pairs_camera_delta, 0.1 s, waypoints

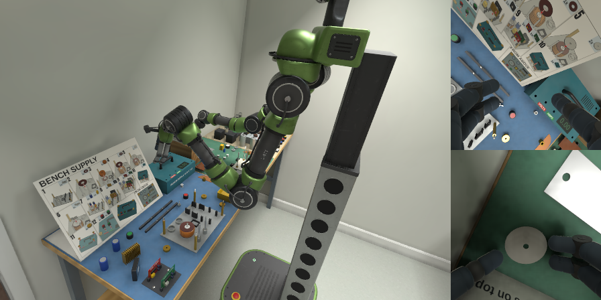R -210 -1 1590, -9 88 46, 98 0 19, 47, tips 0 -33 129, 12 31 130, -12 31 130. L -270 15 992, -43 73 53, -25 -66 70, 62, tips 0 40 145, 12 -40 147, -12 -39 146. Base. Camera 1556, 9 -88 -46

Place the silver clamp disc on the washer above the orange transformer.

R: position x=-1 y=+8 z=+5 rotation rx=+0.2 ry=-0.3 rz=-0.3 grip=-1 thumb thumb_x=+0 thumb_y=+0 thumb_z=+0 index index_x=+0 index_y=+0 index_z=+0 middle middle_x=+0 middle_y=+0 middle_z=+0 | L: position x=+0 y=+0 z=+0 rotation rx=-0.3 ry=+0.3 rz=-0.4 grip=+1 thumb thumb_x=+0 thumb_y=-1 thumb_z=+0 index index_x=+0 index_y=+0 index_z=+0 middle middle_x=+0 middle_y=+0 middle_z=+0 | base forward=+0 left=+0 turn_left=+0.0
